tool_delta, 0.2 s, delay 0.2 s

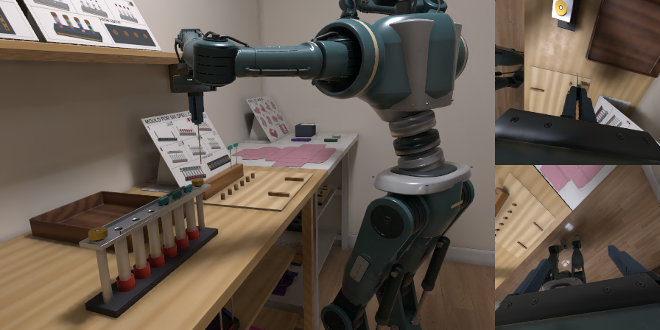R 378 -46 1398, 0 100 0, 80 0 60, 110. L -147 97 1032, -1 100 0, -92 0 39, 7. Base. Camera 377, -1 23 97, 100 5 0

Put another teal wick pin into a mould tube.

R500500500 L593481479500500500493 B500500500
